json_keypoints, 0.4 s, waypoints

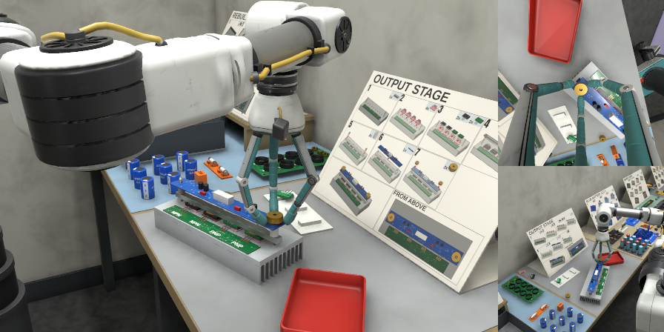R 401 -449 879, 0 0 -100, -41 91 0, 31, tips 0 -22 199, 19 11 200, -19 11 199. Base. Camera -59 -1003 1246, 55 75 -36, 80 -59 0
{"arm": {"points": [400.9, -449.0, 999.4, 411.6, -471.9, 879.4, 390.5, -425.4, 879.5], "thumb": [0.0, -22.0, 199.3], "index": [19.1, 11.0, 200.0], "middle": [-19.0, 10.7, 199.3]}, "base": [0.0, 0.0, 0.000]}

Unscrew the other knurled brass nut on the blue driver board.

{"arm": {"points": [400.6, -448.2, 998.9, 386.7, -466.1, 878.9, 415.0, -430.4, 879.0], "thumb": [0.0, -19.1, 199.3], "index": [15.1, 8.5, 199.0], "middle": [-16.0, 9.2, 199.3]}, "base": [0.0, -0.1, 0.000]}
